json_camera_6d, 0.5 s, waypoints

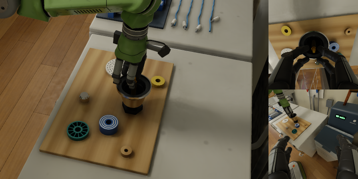R -257 159 585, 64 16 75, 44 72 -54, 126, tips 18 -74 147, 18 74 147, -18 74 147, -18 -74 147. L -16 -31 997, -11 68 72, -35 66 -67, 21, tips 19 19 147, 18 -19 147, -18 -19 147, -18 18 146. Base. Camera 807, 5 -70 -71
{"right": {"position": [-0.257, 0.159, 0.585], "rotation": [0.622, -0.680, -0.389, 0.444, 0.715, -0.540], "gripper": 0.126, "thumb": [0.018, -0.074, 0.147], "index": [0.018, 0.074, 0.147], "middle": [-0.018, 0.074, 0.147], "ring": [-0.018, -0.074, 0.147]}, "left": {"position": [-0.016, -0.031, 0.997], "rotation": [0.931, 0.326, -0.165, -0.348, 0.656, -0.669], "gripper": 0.021, "thumb": [0.019, 0.019, 0.147], "index": [0.018, -0.019, 0.147], "middle": [-0.018, -0.019, 0.147], "ring": [-0.018, 0.018, 0.146]}, "base": [0.000, 0.000, 0.000]}

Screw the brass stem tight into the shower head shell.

{"right": {"position": [-0.257, 0.159, 0.585], "rotation": [0.622, -0.679, -0.389, 0.444, 0.715, -0.540], "gripper": 0.126, "thumb": [0.018, -0.074, 0.147], "index": [0.018, 0.074, 0.147], "middle": [-0.018, 0.074, 0.147], "ring": [-0.018, -0.074, 0.147]}, "left": {"position": [-0.016, -0.022, 0.986], "rotation": [0.915, -0.193, 0.353, 0.387, 0.668, -0.636], "gripper": 0.009, "thumb": [0.019, 0.013, 0.147], "index": [0.018, -0.013, 0.147], "middle": [-0.018, -0.013, 0.147], "ring": [-0.018, 0.013, 0.146]}, "base": [0.000, 0.000, 0.000]}
